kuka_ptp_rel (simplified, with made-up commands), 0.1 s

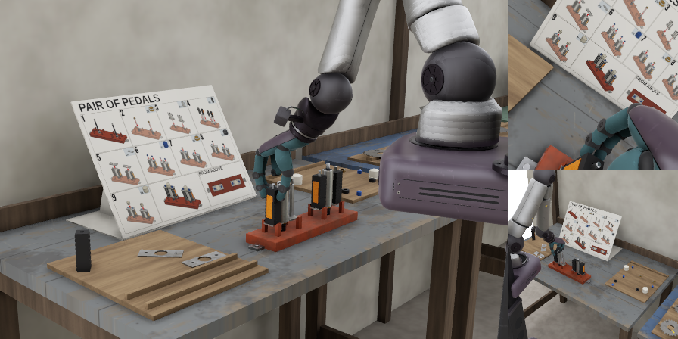R joints 38 34 29 141 26 -33 -27, 402 -54 904, 2 3 -100, 95 -31 1, 19, tips 14 27 124, 24 61 125, 6 61 125, -10 43 56, -22 42 51. Torso joints 736. Base. Camera -82 1117 1261, 40 -89 -24, -91 -41 1

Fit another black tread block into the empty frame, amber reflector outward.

PTP_REL {A1 -0.07, A2 -0.76, A3 0.10, A4 0.19, A5 0.39, A6 0.50, A7 -0.02}
GRIP(26.8)
SET_thumb({thumb_x 0.0, thumb_y -2.8, thumb_z 0.1})
SET_index({index_x -0.1, index_y 2.5, index_z 0.1})
SET_middle({middle_x 0.0, middle_y 2.3, middle_z 0.1})
